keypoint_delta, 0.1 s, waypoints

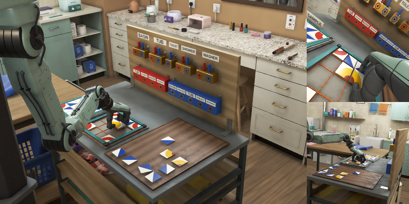R -204 874 1489, -1 100 4, 74 -2 67, 26, tips 22 26 129, 22 86 130, 8 54 76, -14 51 68. Base. Camera 893, -2 45 89, 100 4 0

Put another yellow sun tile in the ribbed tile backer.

R500504500512500511488500490t500510497i501491497m500499500r500500500 B500500501
